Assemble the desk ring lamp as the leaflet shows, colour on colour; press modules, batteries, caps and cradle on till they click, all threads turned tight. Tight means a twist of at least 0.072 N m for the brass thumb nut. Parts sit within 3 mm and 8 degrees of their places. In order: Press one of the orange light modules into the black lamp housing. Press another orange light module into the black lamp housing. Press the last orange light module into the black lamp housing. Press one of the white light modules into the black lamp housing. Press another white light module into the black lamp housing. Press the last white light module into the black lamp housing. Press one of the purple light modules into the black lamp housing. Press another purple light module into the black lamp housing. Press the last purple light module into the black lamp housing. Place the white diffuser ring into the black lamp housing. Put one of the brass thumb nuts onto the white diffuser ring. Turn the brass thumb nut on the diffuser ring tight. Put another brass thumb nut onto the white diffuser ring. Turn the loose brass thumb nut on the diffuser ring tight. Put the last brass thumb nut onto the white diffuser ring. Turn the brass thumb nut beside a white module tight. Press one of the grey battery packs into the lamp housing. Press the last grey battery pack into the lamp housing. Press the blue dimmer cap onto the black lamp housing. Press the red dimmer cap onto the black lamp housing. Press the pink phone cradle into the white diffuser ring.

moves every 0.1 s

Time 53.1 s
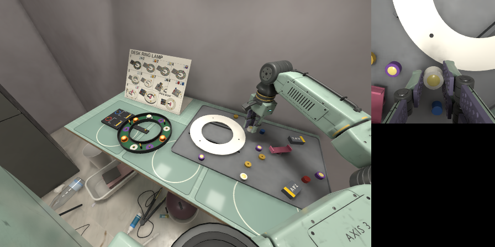C543 R570610362501600500468500595024e592562276 E528543

R441500510e489497525
R441499510e487497527
R441500510e484496529
R440501510500501501500e481496531
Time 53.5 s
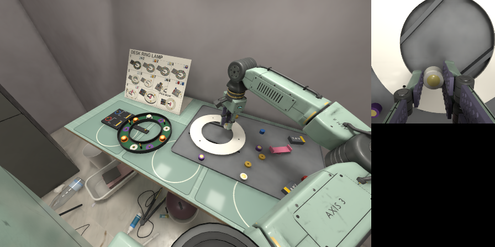C543 R544610367500600500468500595024e586560287 E528543

R441500510e479496531
R441499511e476497533
R440500511e473498534
R440500510e470496533
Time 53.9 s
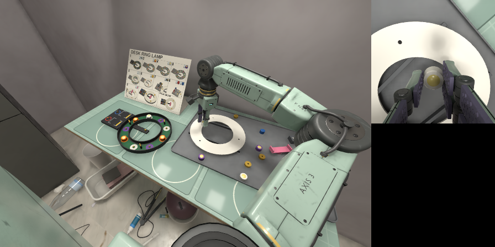C543 R518610371500600500469500595024e575559302 E528543

R441500510e467496532
R440500510e464496531
R443501510
R444502510
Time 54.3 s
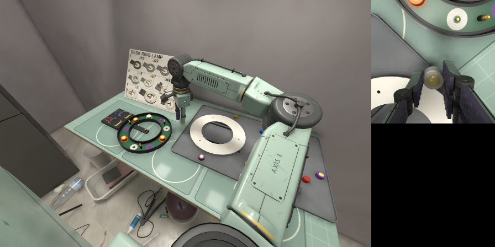C543 R493610376500600499469501595024e560557315 E528543

R449505509
R464509506
R480511503
R492508502e495501503
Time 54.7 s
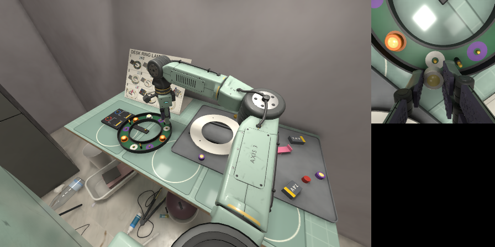C543 R477614378500600500469500595024e548560323 E528543

R496504501
hold
hold
R501500500500501500500
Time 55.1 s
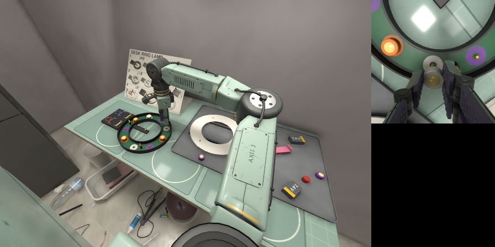C543 R476615378500600500469500595024e547559323 E528543

hold
R500500500
R500502500
R499509500500501500500
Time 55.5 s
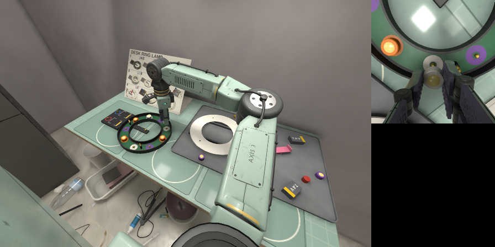C543 R476615378500600500470500595024e547560323 E528543

R499516499500502500500
R500518499500502500500
R501516500
R500513500
